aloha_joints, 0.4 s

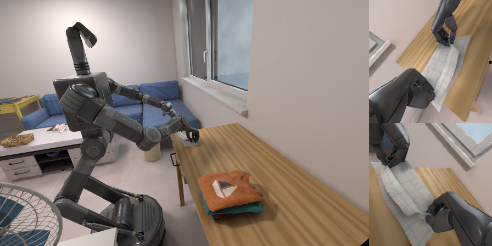R joints 47 3 -63 64 26 -54 26, 544 68 778, 0 0 -100, 87 50 0, 0, tips 16 42 122, 20 56 125, 4 56 125, -13 51 122, -28 52 109. L joints 48 53 -72 88 61 -35 7, 502 264 781, 0 0 -100, -86 50 0, 0, tips 15 -43 123, 17 -54 126, 4 -52 125, -12 -47 122, -28 -49 109. Torso joints 337. Base. Camera 288 -955 1362, 19 90 -39, 97 -23 -7
[0.836, 0.932, -1.256, 1.537, 1.058, -0.616, 0.126, 0.00, 0.015, -0.043, 0.123, 0.017, -0.054, 0.126, 0.004, -0.052, 0.125, -0.012, -0.047, 0.122, -0.028, -0.049, 0.109, 0.823, 0.059, -1.094, 1.125, 0.451, -0.940, 0.455, 0.00, 0.016, 0.042, 0.122, 0.020, 0.056, 0.125, 0.004, 0.056, 0.125, -0.013, 0.051, 0.122, -0.028, 0.052, 0.109, 0.337, 0.000, 0.000, 0.000]

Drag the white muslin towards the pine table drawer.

[0.830, 0.944, -1.255, 1.548, 1.057, -0.614, 0.128, 0.36, 0.015, -0.019, 0.124, 0.021, -0.073, 0.125, 0.004, -0.072, 0.125, -0.013, -0.068, 0.122, -0.028, -0.071, 0.110, 0.811, 0.077, -1.094, 1.164, 0.442, -0.956, 0.467, 0.58, 0.015, 0.008, 0.125, 0.021, 0.082, 0.126, 0.004, 0.082, 0.126, -0.013, 0.083, 0.122, -0.029, 0.081, 0.111, 0.337, 0.000, 0.000, 0.000]
